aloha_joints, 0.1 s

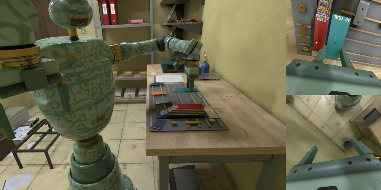R joints 134 67 -100 113 164 -136 99, 386 -334 283, 0 0 -100, 0 100 0, 110. L joints 108 60 -99 98 132 -111 106, 485 348 137, -2 0 -100, -54 84 1, 44. Torso joints 334. Base. Camera 753 -461 463, -53 75 -40, 82 56 -5
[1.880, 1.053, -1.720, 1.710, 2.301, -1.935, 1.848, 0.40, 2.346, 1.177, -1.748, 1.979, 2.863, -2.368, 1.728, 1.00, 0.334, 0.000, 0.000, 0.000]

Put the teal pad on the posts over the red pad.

[1.853, 0.924, -1.708, 1.582, 2.284, -1.907, 1.835, 0.32, 2.347, 1.177, -1.748, 1.980, 2.864, -2.368, 1.728, 1.00, 0.334, 0.000, 0.000, 0.000]
